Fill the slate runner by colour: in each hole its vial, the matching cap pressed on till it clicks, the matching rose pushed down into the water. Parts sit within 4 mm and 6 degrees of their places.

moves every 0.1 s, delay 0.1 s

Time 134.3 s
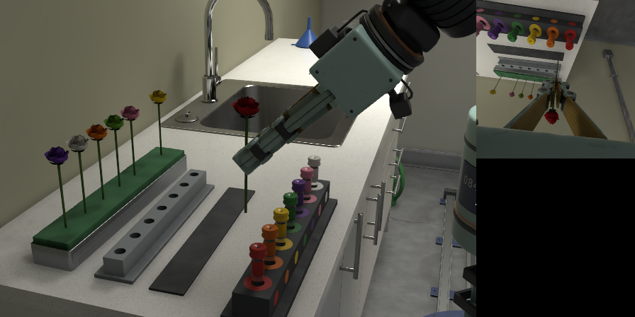C522 R505585452434571525465501406002e613457514

R509506482
R503506491
R502505497
hold
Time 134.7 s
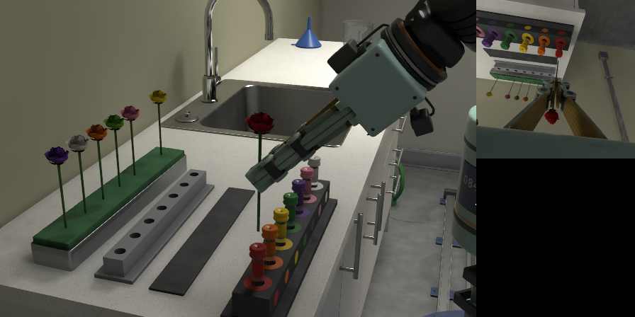C522 R509588445433571524467500406002e614461509

R499502501
hold
R500501500
hold
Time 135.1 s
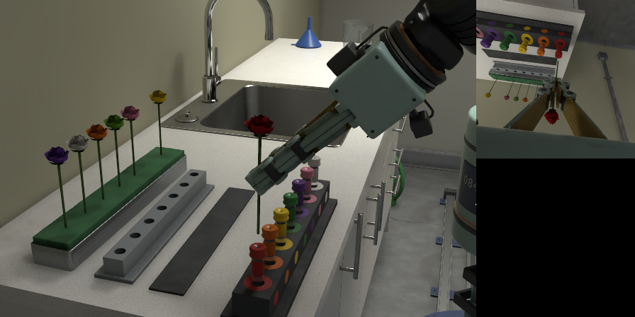C522 R509588445433571523467500406002e614461509

hold
R500502500
R500504500
R499509500
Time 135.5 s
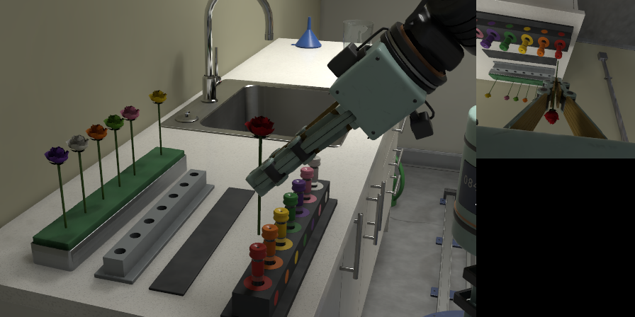C522 R509589445433571523467500406002e614461509

R500513500
R500516500
R500518500
R500523500
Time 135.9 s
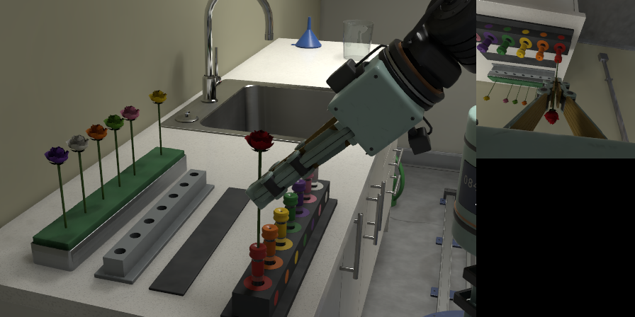C522 R509594445433571523467500406002e613463507

R500528500
R500527500
R499521501
R500513500
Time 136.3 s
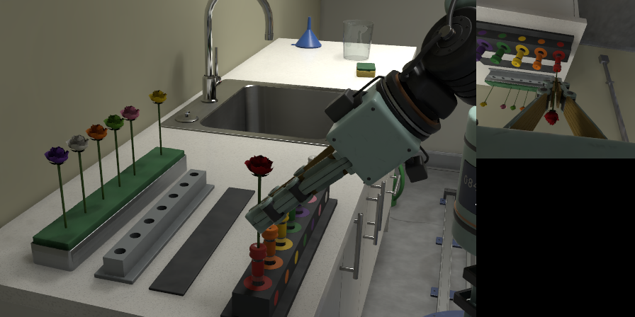C522 R509604445433571524467500406002e611468503

R500506500500500500516
R500502500
hold
hold
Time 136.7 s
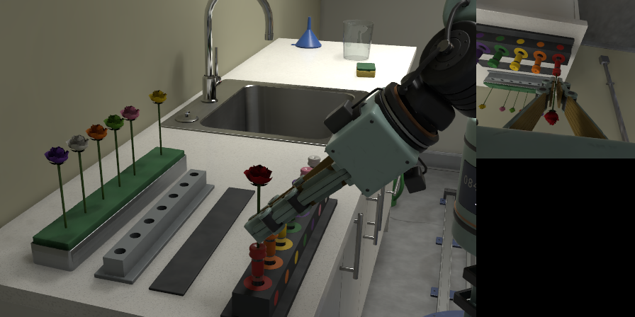C522 R509607445433571524467500406013e610469502

hold
hold
hold
hold
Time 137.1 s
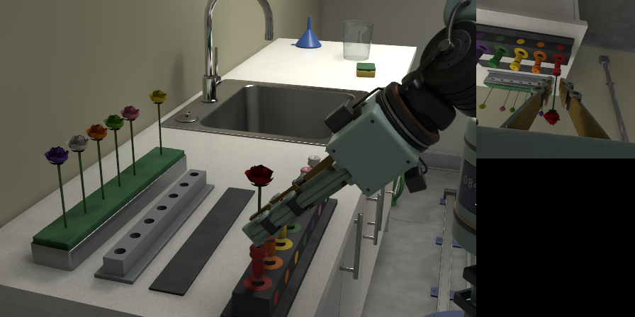C522 R509607445433570524467500406022e610469502

hold
hold
hold
R507492497
R516483494
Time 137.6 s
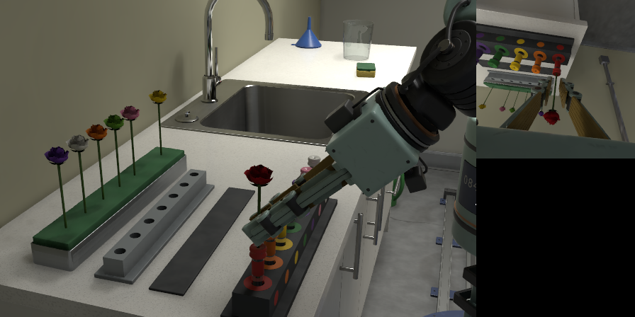C522 R509607445433571524467500406022e610469502

R526470491
R530462490
R527454491
R517449496
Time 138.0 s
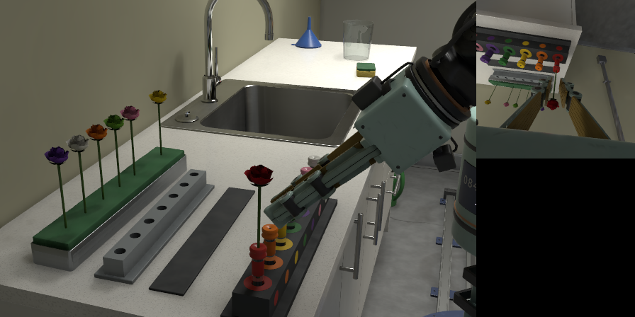C522 R518596441433570523467500406022e618463504

R500454507
R485461520
R472477532
R466491541
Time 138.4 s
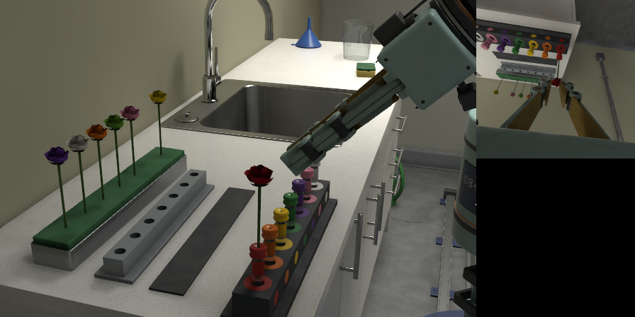C522 R520577444433571523467500406022e623454513

R463501544
R463505545500501500500
R463506544
R463505544
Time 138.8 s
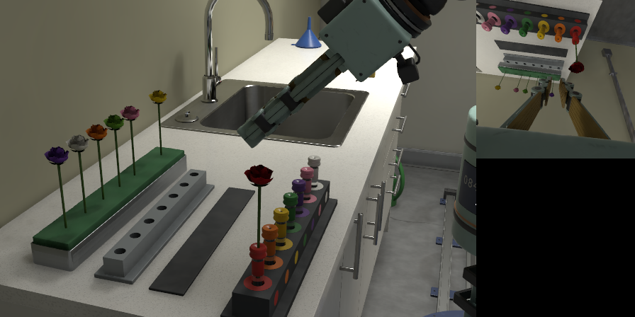C522 R505576461434571523467500406022e616450523

R464505544
R464506544
R463507544501501501500
R462509543
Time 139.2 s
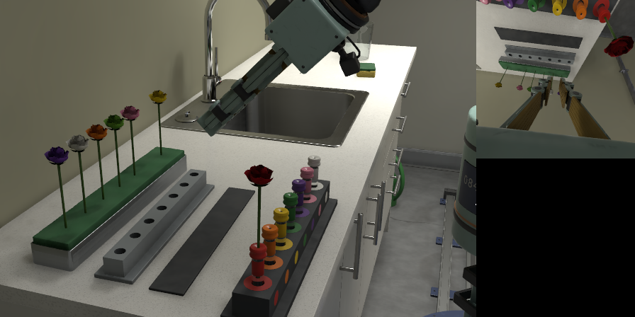C522 R490578480434571523466500406022e608448532

R462514539
R461519536
R460524532
R459528529
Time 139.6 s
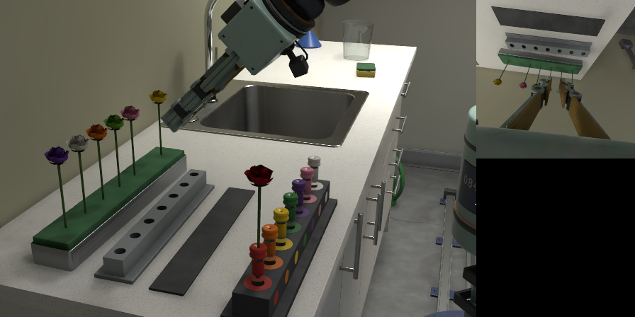C522 R474584496434571525465500406022e598450538

R459531525
R460534522500500501500
R463535518
R467532514
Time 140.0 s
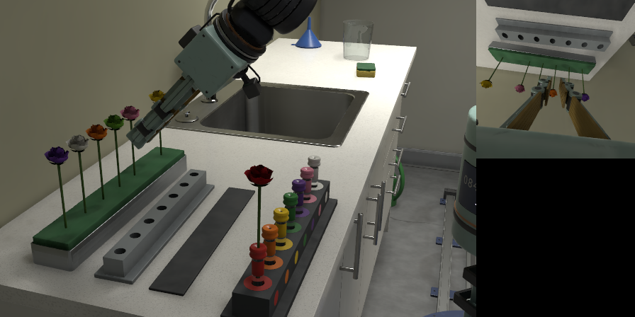C522 R458596508435571525465501406022e584458540

R475525509
R484517506
R491509502
R495505500
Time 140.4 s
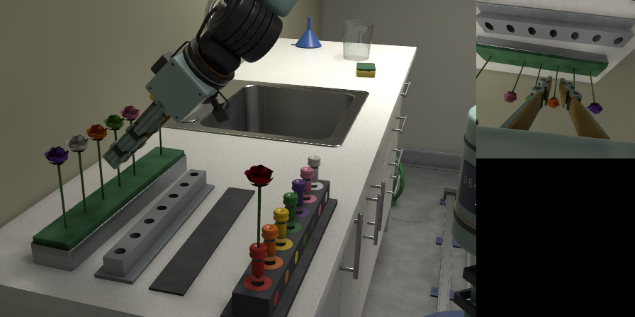C522 R447607513434571525465501406022e574466540

R498502500
R499501500
hold
hold
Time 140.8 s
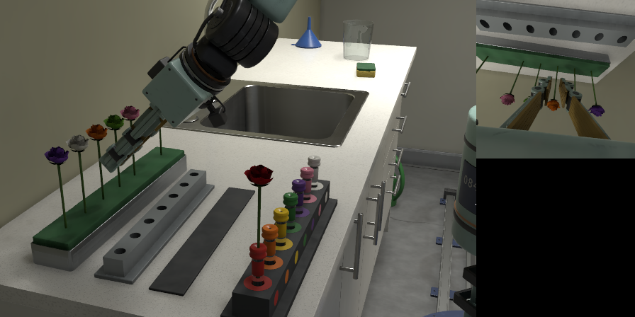C522 R445608513434571525465500406022e572467540

hold
R493507502
R486515505
R483518506
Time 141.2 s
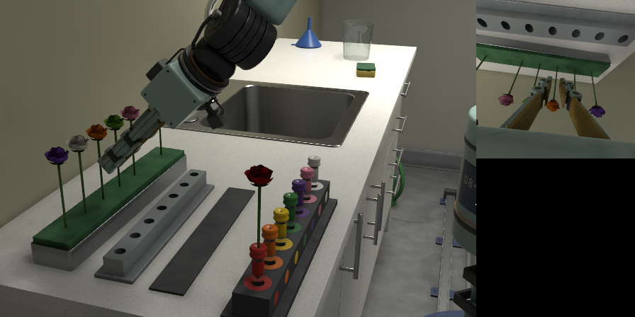C522 R444610514434571525465500406022e572468540

R487514505
R492507502
R496504501
R499501500
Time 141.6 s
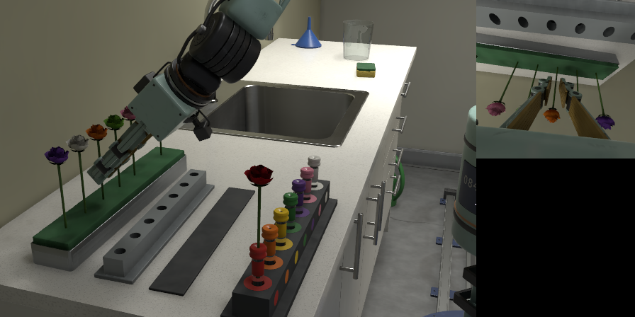C522 R439615515434571525465500406022e566473540

hold
hold
R500500500500500500478
hold
hold
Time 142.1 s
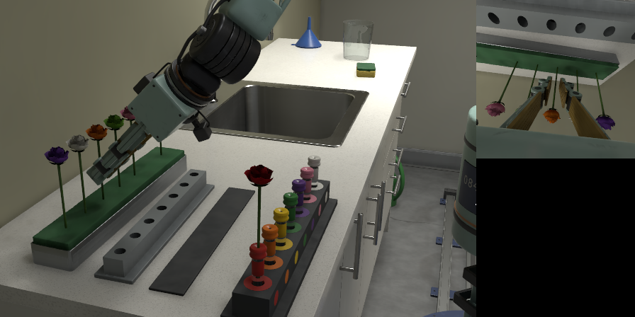C522 R439615515434571525465500406022e566473540

hold
hold
hold
R500499500
R500489500
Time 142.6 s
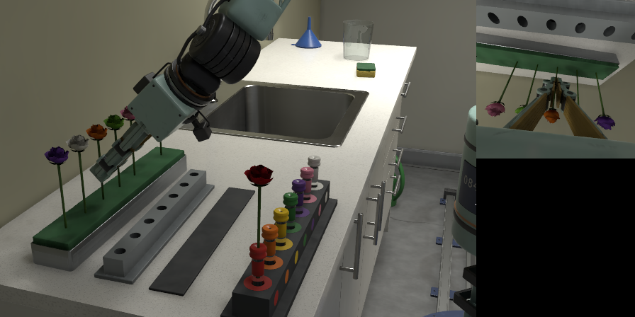C522 R438615515434571525465500406003e566473540

R500476500
R501460500
R501448500
R505435497
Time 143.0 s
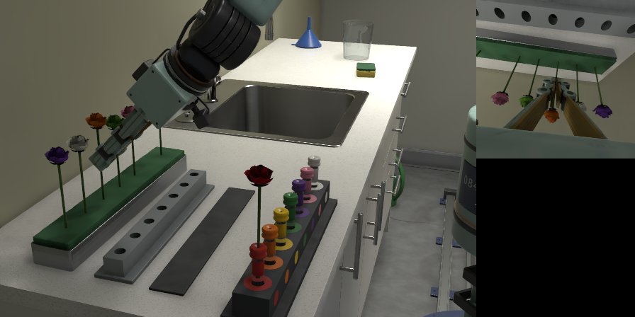C522 R439608515434571525465500406003e569469542

R508441494
R514455489
R521468484
R532482476
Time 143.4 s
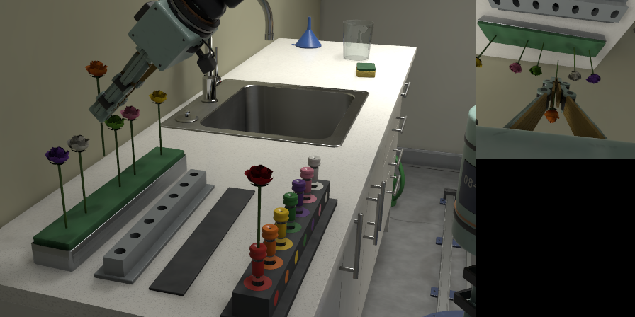C522 R442584513434571524466500406002e580457546

R540495470
R544505466
R546506465
R548504465500500499500
